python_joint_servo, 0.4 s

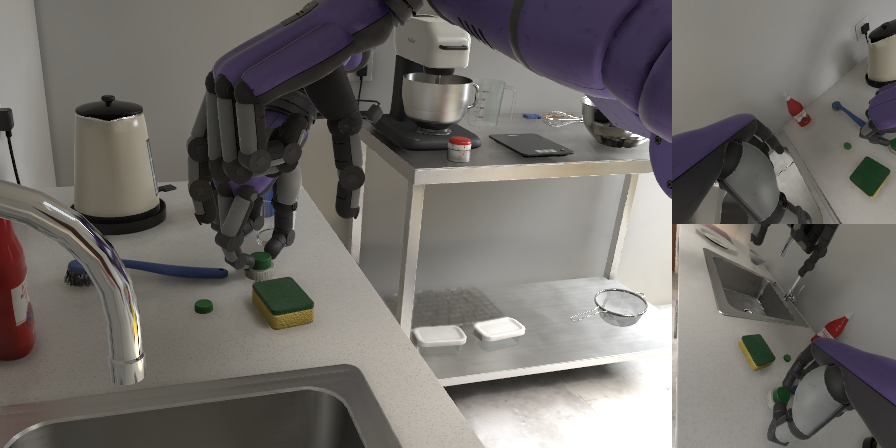R joints -47 137 36 105 106 -21 9, 802 -302 23, 3 2 -100, 77 64 3, 18, tips 29 51 196, 29 113 198, 11 78 113, -18 74 100, -39 72 91. L joints 101 14 -73 88 60 -94 65, 832 -13 235, 0 1 -100, -100 8 0, 92, tips 27 1 218, 26 -158 219, 11 -76 130, -17 -70 116, -37 -68 105. Torso joints 401. Camera 964 671 491, -27 -89 -38, -96 27 4
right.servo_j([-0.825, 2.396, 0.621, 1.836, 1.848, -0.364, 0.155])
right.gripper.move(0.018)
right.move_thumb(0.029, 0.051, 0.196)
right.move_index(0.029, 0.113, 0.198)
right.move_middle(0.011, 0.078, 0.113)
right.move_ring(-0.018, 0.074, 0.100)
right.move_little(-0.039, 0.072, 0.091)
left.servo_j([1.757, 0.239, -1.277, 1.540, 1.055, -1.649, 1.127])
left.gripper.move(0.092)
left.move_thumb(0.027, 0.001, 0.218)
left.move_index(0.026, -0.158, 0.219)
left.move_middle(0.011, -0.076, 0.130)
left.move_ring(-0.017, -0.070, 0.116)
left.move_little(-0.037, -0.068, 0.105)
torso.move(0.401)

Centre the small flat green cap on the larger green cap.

right.servo_j([-0.806, 2.395, 0.621, 1.839, 1.855, -0.378, 0.172])
right.gripper.move(0.023)
right.move_thumb(0.029, 0.048, 0.196)
right.move_index(0.029, 0.116, 0.198)
right.move_middle(0.011, 0.077, 0.124)
right.move_ring(-0.018, 0.072, 0.108)
right.move_little(-0.037, 0.069, 0.096)
left.servo_j([1.692, 0.185, -1.296, 1.456, 1.043, -1.452, 0.915])
left.gripper.move(0.063)
left.move_thumb(0.027, -0.019, 0.218)
left.move_index(0.026, -0.137, 0.219)
left.move_middle(0.010, -0.076, 0.130)
torso.move(0.403)
